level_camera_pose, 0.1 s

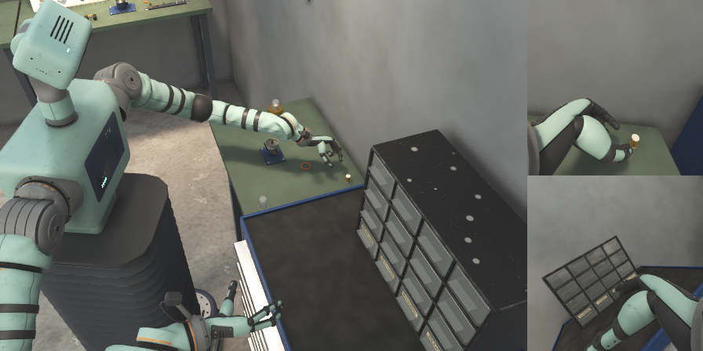R -43 766 430, 46 20 87, 89 -3 -46, 81, tips 13 -10 103, 18 89 104, 3 90 105. L 198 1002 1038, 47 65 -60, -77 -4 -64, 17, tips 13 -18 104, 13 -58 105, 5 -37 62. Base. Camera 1069, -3 71 70, 100 4 0
R489691358546520587589497454081t500500500i500500500m500500500 L549750510547565440423496436017t500500500i500500500m500500500 B500500500

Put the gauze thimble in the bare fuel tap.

R489691357546520587589497454081 L553753510546569444423499436019t500501500i500497500m499500501
